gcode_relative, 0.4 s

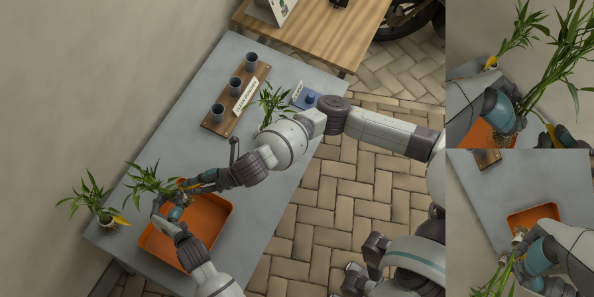R 794 321 288, 73 63 -25, -12 -24 -96, 2, tips 22 48 153, 30 72 154, 6 70 154. L 837 365 213, 42 -85 -31, -78 -52 34, 20, tips 21 -37 152, 33 -78 155, 9 -77 154. Base. Camera 426 689 1598, 24 -37 -90, -82 -57 2

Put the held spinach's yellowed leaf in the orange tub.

T1 G91 G1 X-1.9 Y-2.5 Z-8.3 A0.0 B0.0 C0.0 S0.0
T1 M100 (thumb) -0.1 0.9 -0.9
T1 M100 (index) 0.1 -1.1 0.3
T2 G91 G1 X0.0 Y0.0 Z0.0 A0.0 B0.0 C0.0 S5.4
